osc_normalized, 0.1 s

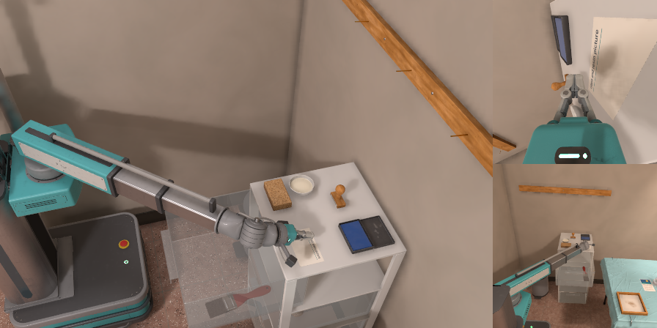R 814 -541 255, 92 0 -40, -40 0 -92, 0. Camera 393 -1296 1455, 19 66 -73, 96 -27 1

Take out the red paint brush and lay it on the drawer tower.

[0.011, 0.000, -0.003, 0.000, 0.000, 0.000, 0.99]
